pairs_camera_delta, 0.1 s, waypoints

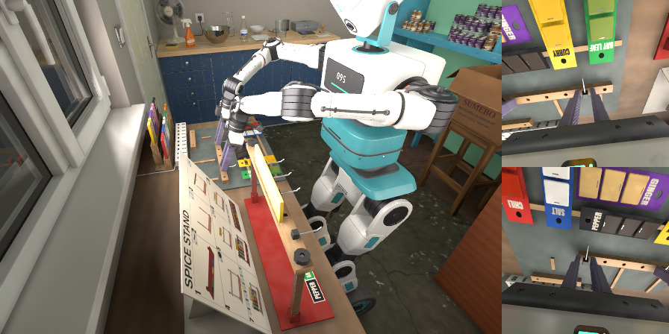R -148 -121 1206, -30 81 51, 21 58 -79, 24. L -106 -5 1048, -31 80 51, 21 58 -78, 24. Base. Camera 664, -3 -80 -60

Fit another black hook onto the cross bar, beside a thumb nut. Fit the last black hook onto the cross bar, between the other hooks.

R: rotation rx=+0.4 ry=+0.3 rz=+0.2 grip=-24 | L: position x=+0 y=+0 z=-1 rotation rx=+0.4 ry=+0.3 rz=-0.2 grip=-24
